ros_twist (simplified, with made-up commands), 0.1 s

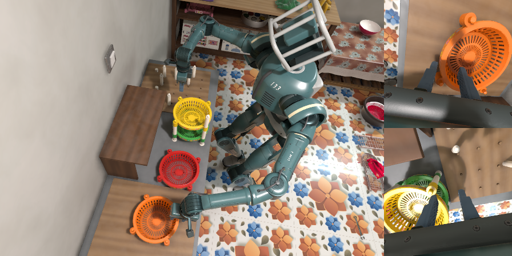R 453 -208 228, 0 0 -100, -37 -93 0, 40. L 614 411 107, 22 -7 -97, 91 -33 23, 40. Base. Camera 713 675 1219, -20 -52 -83, -96 25 8

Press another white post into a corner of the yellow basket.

right_twist: {linear: {x: 0.064, y: -0.224, z: -0.072}, angular: {x: 0.00, y: 0.00, z: 0.00}}
right_gripper: {position: 0.040}
left_twist: {linear: {x: 0.000, y: 0.000, z: 0.000}, angular: {x: 0.00, y: 0.00, z: 0.00}}
left_gripper: {position: 0.040}
cmd_vel: {linear: {x: 0.000, y: 0.000}, angular: {z: 0.00}}
